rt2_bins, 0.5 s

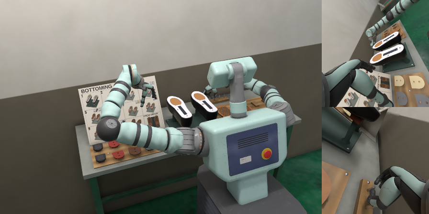R 685 -186 31, 0 0 -100, 45 89 0, 7, tips 14 25 91, 15 53 91, 5 36 63. L 436 286 249, 0 0 -100, -58 82 0, 81, tips 13 10 103, 18 -89 104, 3 -90 105. Base. Camera -710 601 913, 82 -27 -51, -33 -94 -4

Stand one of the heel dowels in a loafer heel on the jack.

0 128 127 124 128 128 128 254 127 132 128 128 124 128 128 128 128 128 128 128 128 128 128 0 128 128 128 128 128 128 128 128 128 128 128 128
